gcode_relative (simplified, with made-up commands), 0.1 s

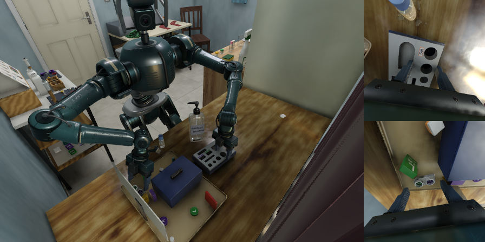R 348 -363 59, 6 -34 -94, 98 19 -1, 78. L 505 15 49, 0 0 -100, 99 -11 1, 58. Base. Camera 799 -509 744, -56 52 -65, 71 71 -5

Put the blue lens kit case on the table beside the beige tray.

T2 G91 G1 X0.5 Y0.3 Z-1.8 A0.0 B0.0 C0.0 S52.8
